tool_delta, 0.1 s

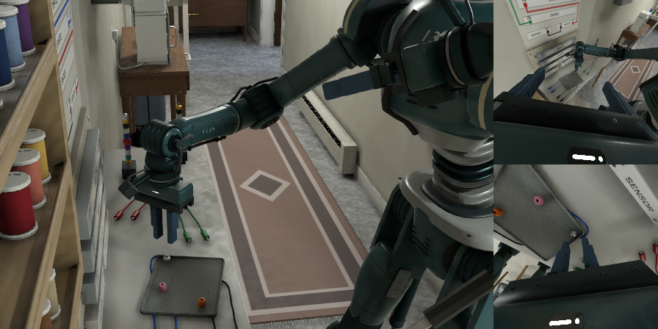R -153 651 1035, -1 100 0, -87 -1 49, 24. L 148 233 731, -68 43 60, 69 9 72, 110. Base. Camera 719, 1 43 90, 100 -2 0

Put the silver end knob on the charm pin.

R503499502500500499500 L500500500 B500500500
